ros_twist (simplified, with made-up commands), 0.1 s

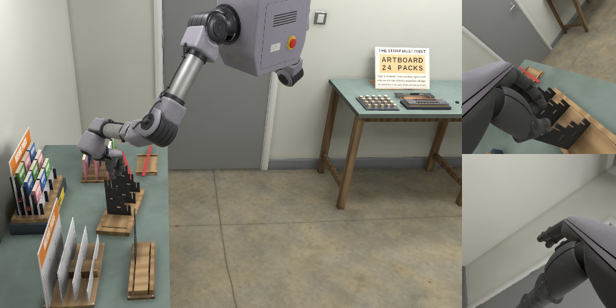R 537 -354 622, 55 -21 -80, 83 24 51, 96, tips 15 -12 123, 26 105 124, 5 106 125, -16 106 122, -40 102 103. L 319 408 224, 5 -7 -100, -41 91 -8, 16, tips 15 -31 124, 22 -62 126, 5 -62 125, -12 -63 122, -32 -64 110. Base. Camera -964 1237 1189, 57 -66 -50, -73 -68 6

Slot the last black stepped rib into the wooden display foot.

right_twist: {linear: {x: 0.000, y: 0.000, z: 0.000}, angular: {x: 0.00, y: 0.00, z: 0.00}}
right_gripper: {position: 0.096}
right_thumb: {thumb_x: 0.000, thumb_y: 0.000, thumb_z: 0.000}
right_index: {index_x: 0.000, index_y: 0.000, index_z: 0.000}
right_middle: {middle_x: 0.000, middle_y: 0.000, middle_z: 0.000}
right_ring: {ring_x: 0.000, ring_y: 0.000, ring_z: 0.000}
right_little: {little_x: 0.000, little_y: 0.000, little_z: 0.000}
left_twist: {linear: {x: -0.144, y: 0.026, z: 0.033}, angular: {x: 0.09, y: 0.02, z: -0.75}}
left_gripper: {position: 0.016}
left_thumb: {thumb_x: 0.000, thumb_y: 0.000, thumb_z: 0.000}
left_index: {index_x: 0.000, index_y: 0.000, index_z: 0.000}
left_middle: {middle_x: 0.000, middle_y: 0.000, middle_z: 0.000}
left_ring: {ring_x: 0.000, ring_y: 0.000, ring_z: 0.000}
left_little: {little_x: 0.000, little_y: 0.000, little_z: 0.000}
cmd_vel: {linear: {x: 0.000, y: 0.000}, angular: {z: 0.00}}
